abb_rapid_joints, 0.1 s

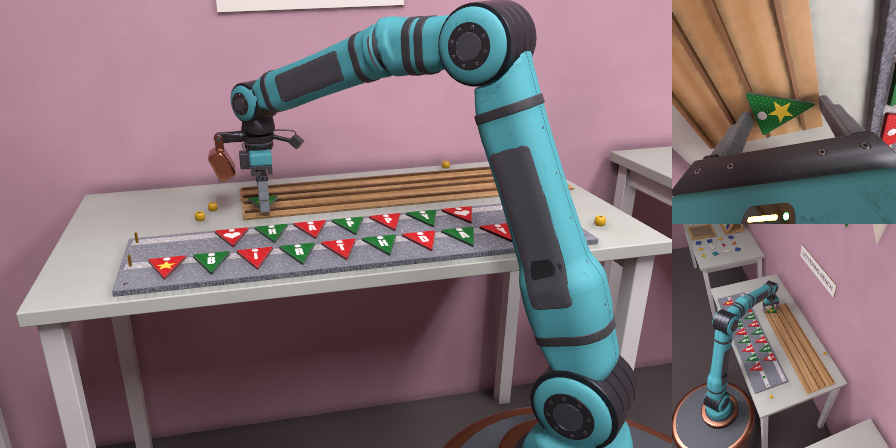R joints -27 17 93 0 70 -49, 726 338 28, 0 0 -100, -97 25 0, 93. Camera -554 694 499, 86 -36 -38, -39 -92 -3
MoveAbsJ [-27.0,16.5,93.1,-0.2,70.4,-48.6], vmax, fine, tool0;
g_MoveTo 92.9;

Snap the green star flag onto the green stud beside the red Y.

MoveAbsJ [-26.9,16.5,93.2,0.0,70.2,-48.7], vmax, fine, tool0;
g_MoveTo 52.9;
